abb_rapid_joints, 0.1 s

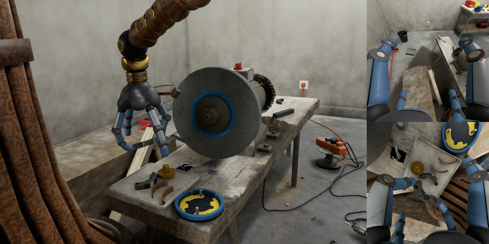R joints -69 -44 23 108 17 -68 -88, 256 -272 147, 0 -1 -100, -68 73 -1, 88, tips 0 -54 178, 116 0 177, 1 53 178, -116 0 177. L joints 80 31 -74 134 57 -75 129, 642 195 725, 66 -56 -50, -13 -74 66, 195, tips 0 110 179, 110 0 179, 0 -110 179, -110 0 179. Torso joints 416. Base. Camera -519 -509 451, 94 14 -30, 13 -99 -6
T_ROB_R: MoveAbsJ [-69.5,-44.3,23.4,107.8,17.1,-68.0,-87.8], vmax, fine, tool0;
T_ROB_R: g_MoveTo 88.1;
T_ROB_R: Set_thumb [0.0,-54.3,178.2];
T_ROB_R: Set_index [116.0,0.2,176.6];
T_ROB_R: Set_middle [0.9,53.4,178.3];
T_ROB_R: Set_ring [-115.8,0.0,176.8];
T_ROB_L: MoveAbsJ [80.1,30.9,-74.3,133.7,57.2,-75.0,128.6], vmax, fine, tool0;
T_ROB_L: g_MoveTo 195.4;
T_ROB_L: Set_thumb [0.0,109.7,178.9];
T_ROB_L: Set_index [109.8,0.0,178.8];
T_ROB_L: Set_middle [0.0,-109.8,178.8];
T_ROB_L: Set_ring [-109.8,0.0,178.8];
Set_torso [416.2];
Set_base [0.0,0.0,0.0];

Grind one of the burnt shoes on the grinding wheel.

T_ROB_R: MoveAbsJ [-77.1,-40.5,24.1,98.6,16.9,-62.2,-96.8], vmax, fine, tool0;
T_ROB_R: g_MoveTo 73.4;
T_ROB_R: Set_thumb [0.0,-26.1,168.2];
T_ROB_R: Set_index [115.7,0.2,176.8];
T_ROB_R: Set_middle [1.2,12.4,161.3];
T_ROB_R: Set_ring [-115.4,0.0,177.0];
T_ROB_L: MoveAbsJ [80.2,30.8,-74.4,133.7,57.3,-75.0,128.5], vmax, fine, tool0;
